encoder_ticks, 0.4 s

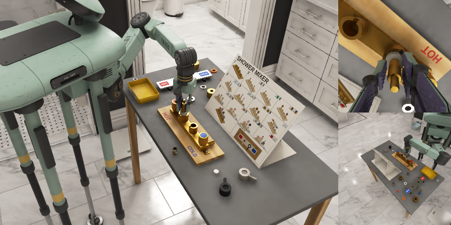R joints -26 108 71 133 64 91 51, 451 -230 111, 0 0 -100, -32 95 0, 25. Torso joints 618. Base. Camera -396 -980 1022, 55 54 -64, 70 -71 0
1752,3276,2861,3562,2782,3079,2633,25,618,0,0,2048

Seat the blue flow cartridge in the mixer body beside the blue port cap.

1751,3281,2848,3556,2770,3086,2635,28,618,0,0,2048
